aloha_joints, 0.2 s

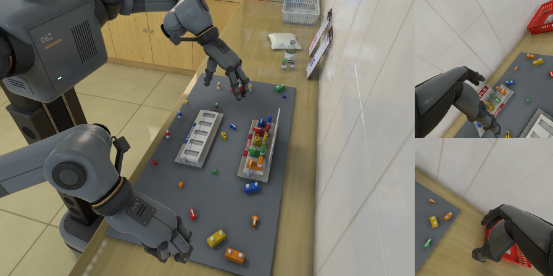R joints 25 64 -13 110 53 -76 30, 610 -351 251, 0 0 -100, 100 3 0, 60, tips 17 9 123, 27 85 125, 6 85 125, -13 40 66. L joints 54 67 -49 131 51 -78 62, 548 115 288, 5 0 -100, -98 21 -5, 96, tips 17 13 122, 29 -106 123, 6 -107 125, -13 -40 67. Torso joints 699. Base. Camera 786 -545 755, -29 66 -69, 92 40 0
[0.942, 1.168, -0.850, 2.290, 0.884, -1.361, 1.082, 1.00, 0.017, 0.013, 0.122, 0.029, -0.106, 0.123, 0.006, -0.107, 0.125, -0.013, -0.040, 0.067, 0.430, 1.114, -0.234, 1.919, 0.933, -1.330, 0.524, 0.62, 0.017, 0.009, 0.123, 0.027, 0.085, 0.125, 0.006, 0.085, 0.125, -0.013, 0.040, 0.066, 0.699, 0.000, 0.000, 0.000]

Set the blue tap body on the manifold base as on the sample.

[1.066, 1.202, -1.061, 2.267, 0.861, -1.227, 1.140, 1.00, 0.017, 0.013, 0.122, 0.029, -0.106, 0.123, 0.006, -0.107, 0.125, -0.013, -0.040, 0.067, 0.429, 1.113, -0.235, 1.918, 0.932, -1.329, 0.523, 0.62, 0.017, 0.008, 0.123, 0.027, 0.085, 0.125, 0.006, 0.085, 0.125, -0.013, 0.040, 0.066, 0.700, 0.000, 0.000, 0.000]
